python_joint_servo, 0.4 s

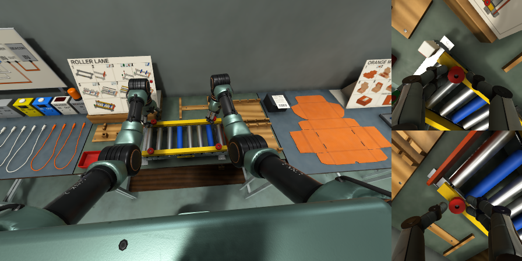R joints 43 -10 55 -7 -99 -133, 625 -149 101, 0 0 -100, -75 66 0, 34, tips 0 -26 145, 12 25 147, -12 25 146. L joints 42 -6 57 -4 -99 133, 627 187 100, 0 0 -100, 64 -77 0, 34, tips 0 26 145, 12 -25 147, -12 -25 146. Torso joints 891. Base. Camera 126 -5 731, 55 -5 -83, -8 -100 0
right.servo_j([0.748, -0.169, 0.967, -0.122, -1.721, -2.317])
right.gripper.move(0.034)
right.move_thumb(0.000, -0.026, 0.145)
right.move_index(0.012, 0.025, 0.147)
right.move_middle(-0.012, 0.025, 0.146)
left.servo_j([0.739, -0.096, 0.990, -0.070, -1.725, 2.316])
left.gripper.move(0.034)
left.move_thumb(0.000, 0.026, 0.145)
left.move_index(0.012, -0.025, 0.147)
left.move_middle(-0.012, -0.025, 0.146)
torso.move(0.891)
base.move(0.000, 0.000, 0.000)

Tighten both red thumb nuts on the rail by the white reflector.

right.servo_j([0.748, -0.172, 0.966, -0.127, -1.718, -2.920])
right.gripper.move(0.035)
right.move_index(0.012, 0.026, 0.147)
left.servo_j([0.743, -0.095, 0.984, -0.069, -1.724, 2.920])
left.move_index(0.012, -0.025, 0.146)
